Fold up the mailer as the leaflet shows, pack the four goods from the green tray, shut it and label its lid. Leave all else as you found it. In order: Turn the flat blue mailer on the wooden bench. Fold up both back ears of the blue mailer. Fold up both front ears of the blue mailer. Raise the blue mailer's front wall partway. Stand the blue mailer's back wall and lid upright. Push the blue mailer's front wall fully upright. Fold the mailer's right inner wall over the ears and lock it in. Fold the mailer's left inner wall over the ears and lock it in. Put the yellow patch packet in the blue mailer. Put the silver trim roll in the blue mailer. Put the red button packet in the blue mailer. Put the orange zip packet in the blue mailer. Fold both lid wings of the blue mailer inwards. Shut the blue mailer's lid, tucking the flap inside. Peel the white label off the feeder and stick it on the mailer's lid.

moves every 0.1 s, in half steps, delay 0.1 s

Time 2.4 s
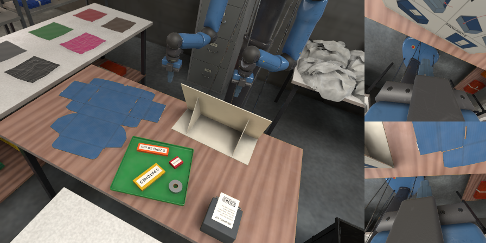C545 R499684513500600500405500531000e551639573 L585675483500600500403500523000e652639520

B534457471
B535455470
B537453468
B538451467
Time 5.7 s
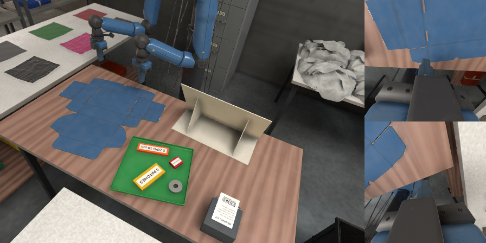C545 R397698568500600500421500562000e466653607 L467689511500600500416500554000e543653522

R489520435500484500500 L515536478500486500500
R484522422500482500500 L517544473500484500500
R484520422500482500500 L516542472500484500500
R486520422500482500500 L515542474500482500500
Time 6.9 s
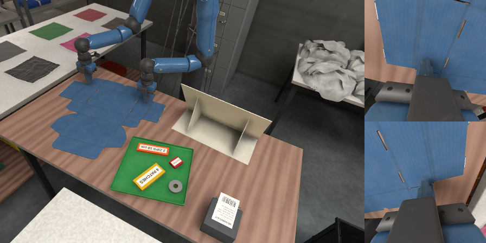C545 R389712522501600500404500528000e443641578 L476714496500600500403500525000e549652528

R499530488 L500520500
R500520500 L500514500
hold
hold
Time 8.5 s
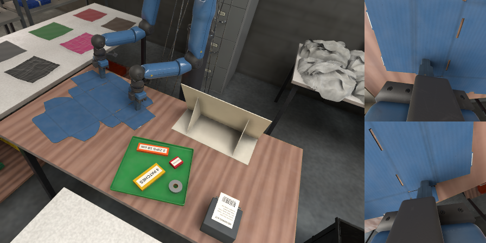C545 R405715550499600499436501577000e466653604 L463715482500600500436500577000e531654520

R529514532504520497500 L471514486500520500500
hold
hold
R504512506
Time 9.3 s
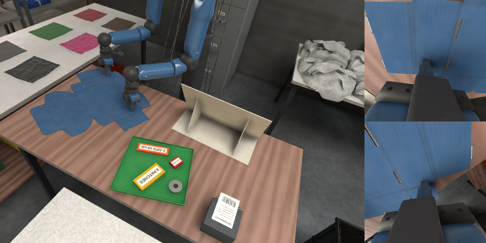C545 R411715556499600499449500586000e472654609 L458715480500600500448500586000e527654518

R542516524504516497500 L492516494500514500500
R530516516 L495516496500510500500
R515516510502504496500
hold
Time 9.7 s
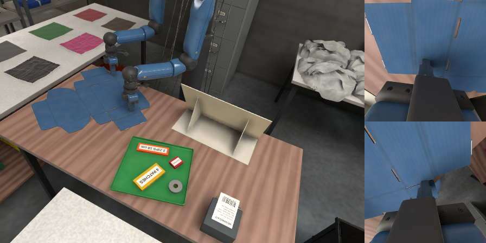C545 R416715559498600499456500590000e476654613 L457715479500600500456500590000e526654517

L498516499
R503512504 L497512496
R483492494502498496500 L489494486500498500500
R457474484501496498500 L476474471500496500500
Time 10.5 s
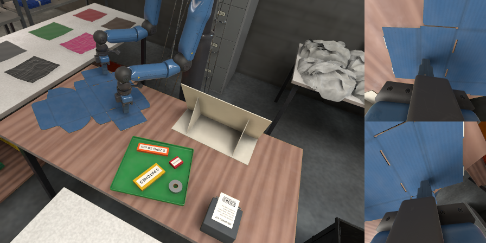C545 R400712552500600500451500587000e460652600 L448712468500600500451500587000e514651509

R406502460500492500500 L448502437498490499500
R406502460500492500500 L449502440498490499500
R404504459499490502500 L452504444499490502500
R412506460499492502500 L458510449499492502500
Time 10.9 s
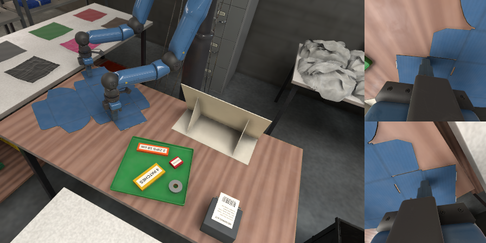C545 R379712543501600500445501583000e440643588 L437713454501600500444500583000e500645498

R444518473499494502500 L473520469
R477528487 L488524492
R497522496 L499516502
hold
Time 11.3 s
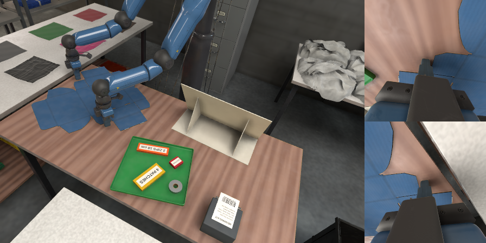C545 R368716538500600500442500581000e431636582 L432716449500600500442500581000e495642494

hold
L501508503
R503506499 L500508504
R508506488 L496506513
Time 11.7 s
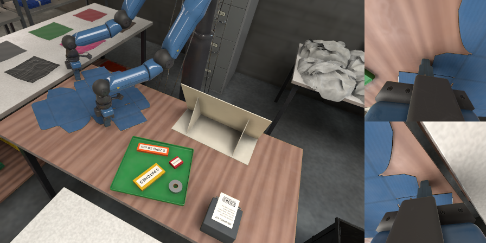C545 R368716538500600500442500581000e431636582 L432716449500600500442500581000e495642494

R516502476 L491504520
R515488478 L492504516
R509472491 L496504509
R510460487
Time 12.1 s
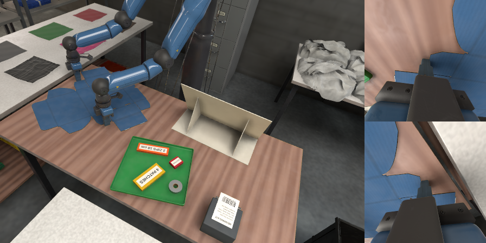C545 R370714535499600500442499581000e433637581 L431716451501600499442501581000e495642495

R515456483
R519456474
R524460467499500497500
R531474459
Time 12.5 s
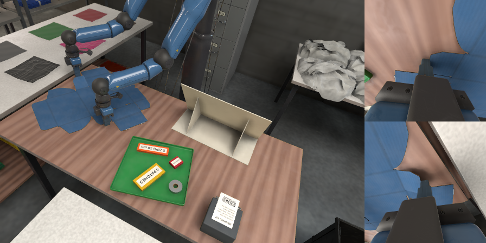C545 R372704532499600500442499581000e435638580 L431716451501600499442501581000e495642495

R536490453
R539506450
R536512448
R536526448
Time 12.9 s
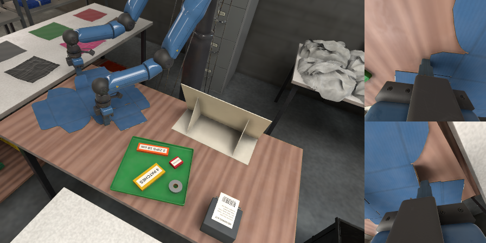C545 R380702522500600500442500581000e438637575 L431716451500600499442501581000e495642495

R533540454
R526548464
R517550473
R509540486
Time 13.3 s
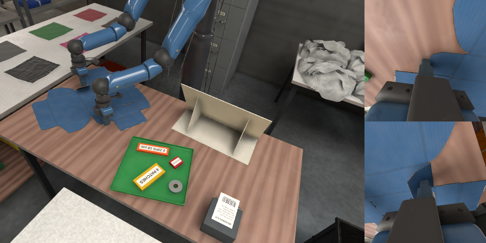C545 R386711512500600500442500581000e438634570 L430716451500600499442501581000e495642495

R502528496
R500516500 L496504509
L492500512
L492488512
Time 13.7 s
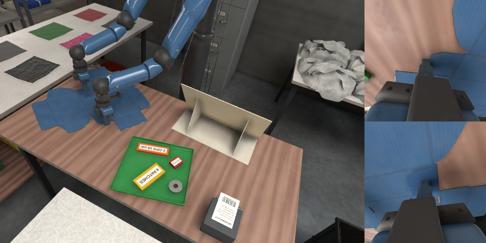C545 R387714511500600500442500581000e437633569 L431716451500600499442501581000e495642496

L490472513
L488462516
L483456521
L480458528
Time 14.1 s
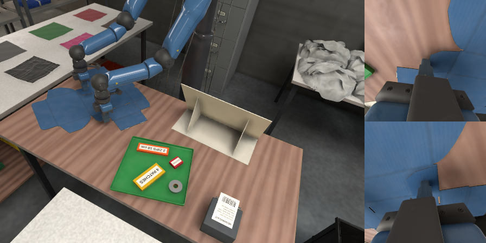C545 R387714511500600500442500581000e437633569 L430709453501600499442502581000e495642497

L474462536
L468476544
L463492549
L462506553
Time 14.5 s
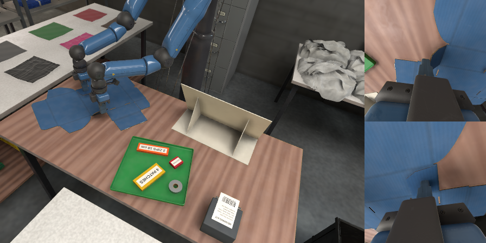C545 R387714511500600500442500581000e437633569 L424701460500600499442501581000e493642500

L462512551
L463528549
L465542545
L471548537
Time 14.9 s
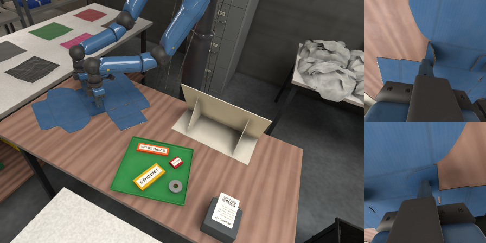C545 R387714511500600500442500581000e437633569 L417705471500600499442501581000e489641503

L479550525
L488542512
L495528502
L498516499
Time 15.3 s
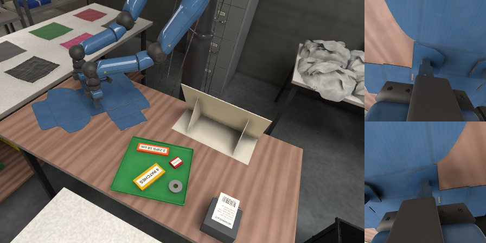C545 R387714511500600500442500581000e437633569 L413714476500600500442501581000e486639503

hold
hold
R494480508 L505480489
R487448518 L512448479
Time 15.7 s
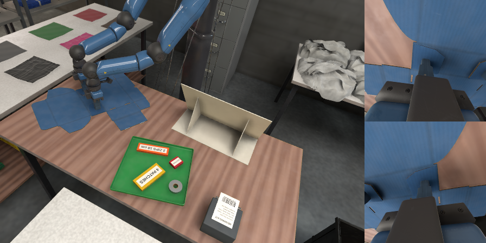C545 R387714511500600500442500581000e438634570 L413714476500600500442500581000e487640503

R476432531 L520432467
R478438547 L533438463
R491462566 L559462468
R510490582 L580490481
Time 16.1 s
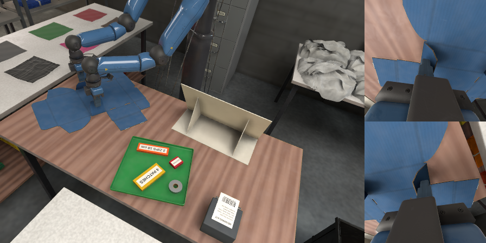C545 R382701519500600499442501581000e440639577 L419701469500600500442500581000e494643502

R532510586 L590510501
R547518582 L593518520
R556520578 L594522527
R558520579 L594522527
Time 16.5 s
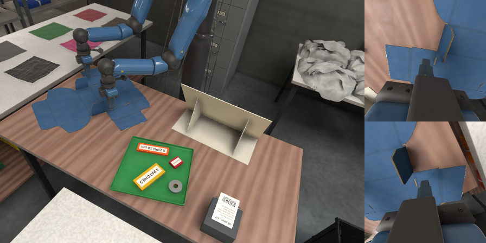C545 R390703537500600499442501581000e452648592 L438703470500600500442500582000e511651509

R558522579 L591520528
R557522576 L591520528
R555522575 L592522526
R555522575 L589522527
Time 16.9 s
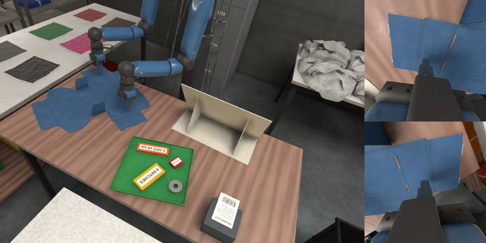C545 R402708554500600499442500581000e467653606 L459708476500600500442500581000e530654519

R556524578 L589524527
R554526572 L585526527
R535530543 L554530517
R515532516 L521532508
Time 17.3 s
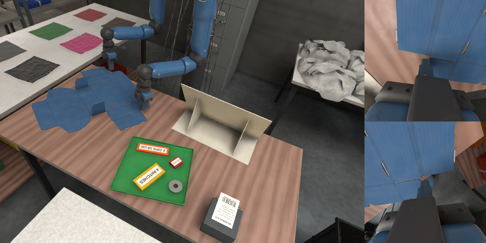C545 R414713570500600499442501581000e480654616 L477713482500600500442500581000e543653528

R502522501 L504524502
hold
R498502499
R500500500
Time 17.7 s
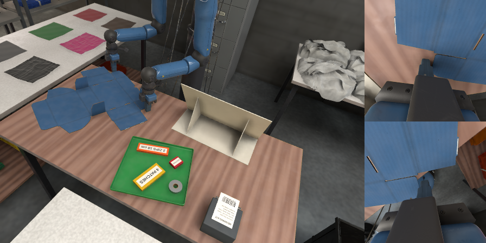C545 R415717571500600500442500581000e481654616 L479716483500600500442500581000e544653529

hold
hold
hold
R496500498
hold
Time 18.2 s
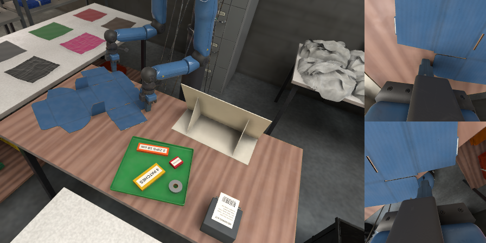C545 R415717571500600500442500581000e481654616 L479716483500600500442500581000e544653529

hold
hold
R506498487 L489506508
R513494477 L482504516
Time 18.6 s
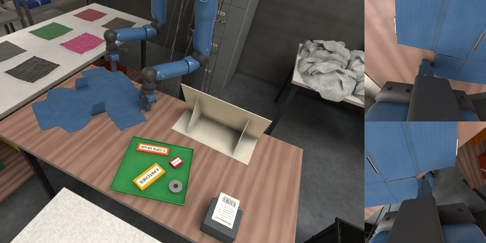C545 R415717570500600500442500581000e480654616 L478716483500600499442501581000e544653528

R510482483 L484504515
R503470493
R508462488
R512456484
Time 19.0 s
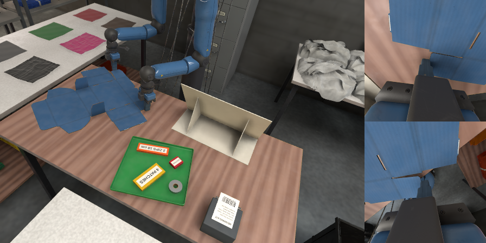C545 R417711568500600501442499581000e480654616 L477716484501600499442502581000e544653528

R516456476
R521460470
R527472462
R532488456
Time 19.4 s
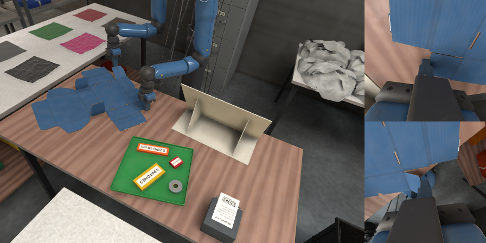C545 R421702562500600500442499581000e479654615 L477716484501600499442501581000e544653528

R535502450
R534510447
R533526449
R531542453
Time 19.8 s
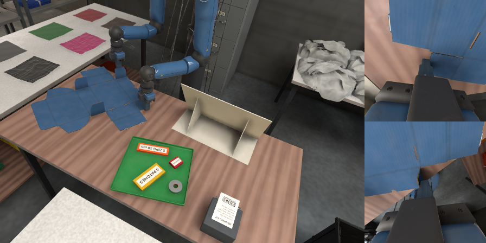C545 R429704551500600500442500581000e477654614 L477716485500600499442501581000e544653528

R526550464
R519548474
R509538486
R503528495
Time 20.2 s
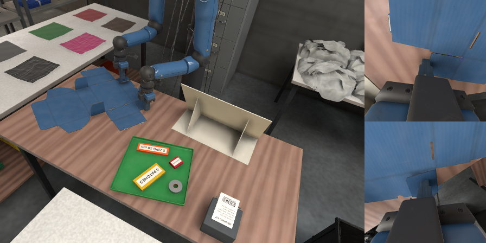C545 R433714545500600500442500581000e476654612 L477716485500600499442501581000e544653528

L493504505
R500514500 L489500508
L489488510
L489472510
